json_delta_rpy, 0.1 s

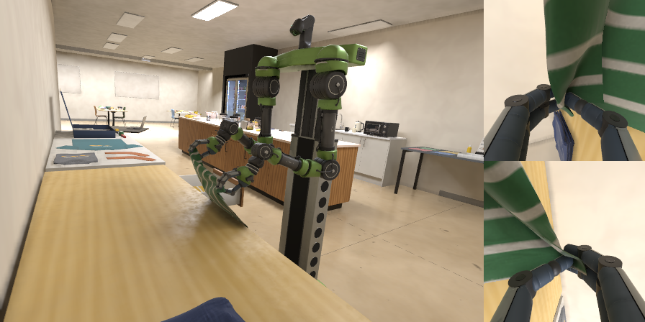R 547 -157 1066, 97 0 -24, 24 0 97, 0, tips 0 3 139, 12 8 146, -12 6 146. L 546 153 977, 94 0 -34, -34 0 -94, 0, tips 0 7 142, 12 -7 144, -12 -9 145. Base. Camera 1043 1039 1309, -54 -82 -21, -84 54 7

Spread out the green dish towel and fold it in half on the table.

{"right": {"position": {"x": 10.5, "y": -0.2, "z": -6.4}, "rotation": {"roll": 0.3, "pitch": 1.1, "yaw": 0.0}}, "left": {"position": {"x": 4.7, "y": 0.9, "z": -3.2}, "rotation": {"roll": 0.3, "pitch": 1.1, "yaw": 0.0}}}
